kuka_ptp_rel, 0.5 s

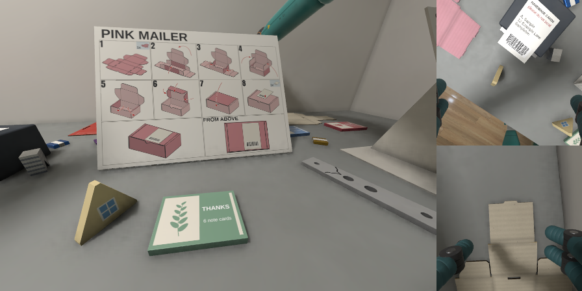R joints 113 89 -122 53 -53 71 -158, 499 -640 861, 1 0 -100, 71 -70 0, 76, tips 0 -47 145, 12 46 147, -12 46 147. L joints 114 51 -59 80 -85 109 -34, 558 132 1032, 0 1 -100, 0 -100 -1, 126, tips 0 75 145, 12 -74 147, -12 -74 147. Torso joints 407. Base. Head -45 25. Camera 165 -65 968, 64 -64 -42, -71 -71 0

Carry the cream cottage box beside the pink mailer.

R: PTP_REL {A1 -8.41, A2 -2.63, A3 4.00, A4 -2.61, A5 2.17, A6 -3.81, A7 -1.62}
R: GRIP(75.9)
L: PTP_REL {A1 0.28, A2 0.00, A3 0.07, A4 -0.11, A5 0.03, A6 0.17, A7 -0.01}
SET_torso({t1 -1.3})
